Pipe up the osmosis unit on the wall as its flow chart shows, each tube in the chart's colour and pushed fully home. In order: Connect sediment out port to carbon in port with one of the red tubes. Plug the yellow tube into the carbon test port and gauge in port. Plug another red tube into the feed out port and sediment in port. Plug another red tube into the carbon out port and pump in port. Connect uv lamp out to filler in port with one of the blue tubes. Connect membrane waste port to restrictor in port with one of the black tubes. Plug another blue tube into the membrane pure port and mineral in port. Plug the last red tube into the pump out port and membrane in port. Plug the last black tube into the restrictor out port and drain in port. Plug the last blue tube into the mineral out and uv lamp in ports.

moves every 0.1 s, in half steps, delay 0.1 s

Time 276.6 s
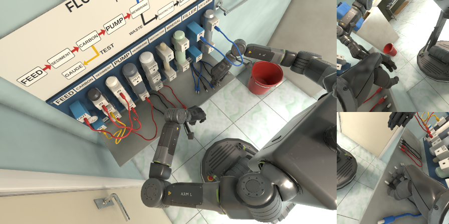C568 R546739388500600500418500443021t515529624i524565625m506565625r490540566l479540559e635690376 L509729324500600501411500455021t515471624i524435625m506435625r490460566l479461559e468676241

R550498529
R549496531
R541496525
R524486515
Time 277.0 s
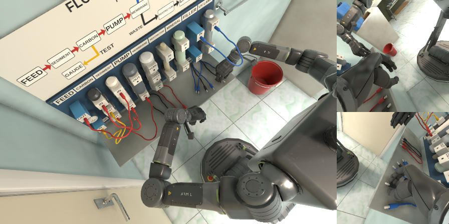C568 R554739394500600500418500443021t515529624i524565625m506565625r490540566l479540559e641688376 L509729324500600501411500455021t515471624i524435625m506435625r490460566l479461559e468676241

R505478503
R473468490500504500500
R439466481500506500500
R402474472500510500500
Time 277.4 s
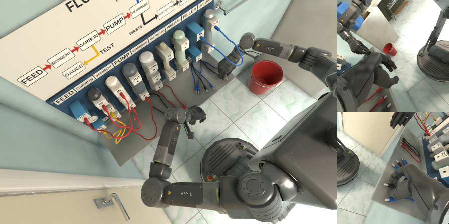C568 R555736395500600500417500444021t515529624i524565625m506565625r490540566l479540559e642687377 L509729324500600501411500455021t515471624i524435625m506435625r490460566l479461559e468676241

R376486468501514498500
R361494462500516500500
R361496462500518500500
R379496467502514501500
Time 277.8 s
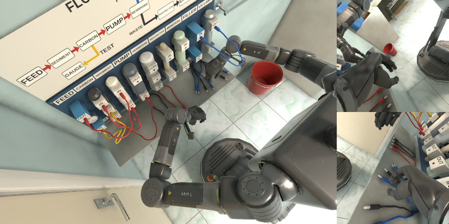C568 R530733388500600499413500452021t515529624i524565625m506565625r490540566l479540559e619689377 L509729324500600501411500455021t515471624i524435625m506435625r490460566l479461559e468676241

R405496474502512501500
R444498484
R476498492
hold
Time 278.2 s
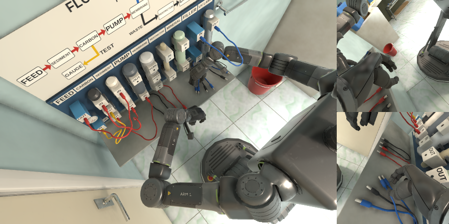C568 R513733384501600500409501458021t515529624i524565625m506565625r490540566l479540559e607688375 L509729324500600501411500455021t515471624i524435625m506435625r490460566l479461559e468676241

hold
hold
hold
hold
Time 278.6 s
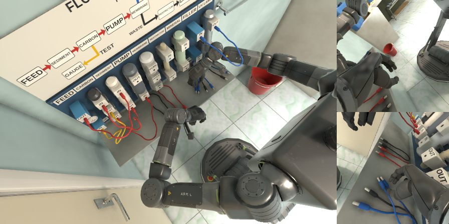C568 R513733384500600500409500458021t515529624i524565625m506565625r490540566l479540559e607688375 L509729324500600501411500455021t515471624i524435625m506435625r490460566l479461559e468676241

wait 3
R503498499
hold
hold
R500498504509506508500
R496500510518512516500
R496502514529518525500
R493504515533520530500
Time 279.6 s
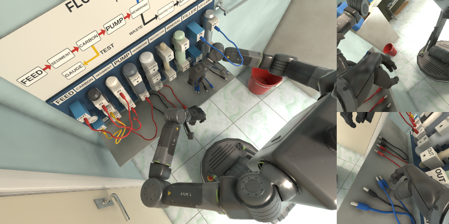C568 R512733386494600507408497462021t515529624i524565625m506565625r490540566l479540559e612691374 L509729324500600501411500455021t515471624i524435625m506435625r490460566l479461559e468676241

R495512511527516524500
R496522507518510516500
R499528502
R500530500
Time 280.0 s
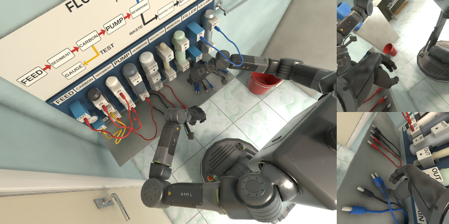C568 R511736388482595524405490470021t515529624i524565625m506565625r490540566l479540559e618695371 L509729324500600501411500455021t515471624i524435625m506435625r490460566l479461559e468676241

R499520497
R496508495
R489502491
R482500487
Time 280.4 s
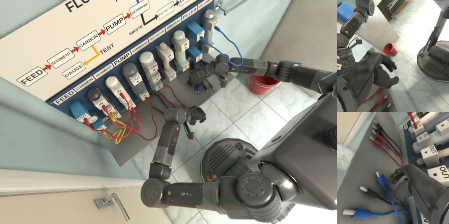C568 R510740388482595525405490470021t514529624i524565625m506565625r490540566l479540559e617696370 L509729324500600501411500455021t515471624i524435625m506435625r490460566l479461559e468676241

R479498485
R477496483
R484496488
R489492491
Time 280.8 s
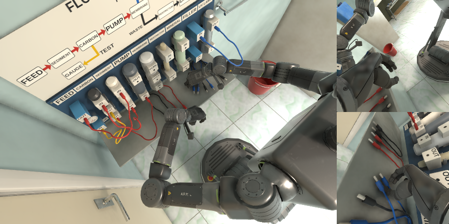C568 R506740386482595525405490470021t515529624i524565625m506565625r490540566l479540559e613697369 L509729324500600501411500455021t515471624i524435625m506435625r490460566l479461559e468676241

R499480497
R504468500498500499500
R518464502490498494500
R528468501481494486500
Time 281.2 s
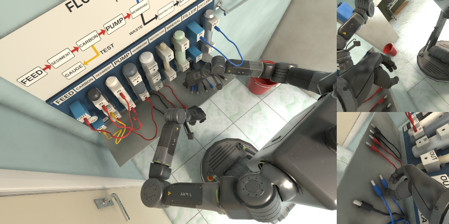C568 R505736385482595524405490470021t515529624i524565625m506565625r490540566l479540559e612695370 L509729324500600501411500455021t515471624i524435625m506435625r490460566l479461559e468676241

R536478499473490479500
R539488498468490475500
R532496499473492479500
R523498500482494484500
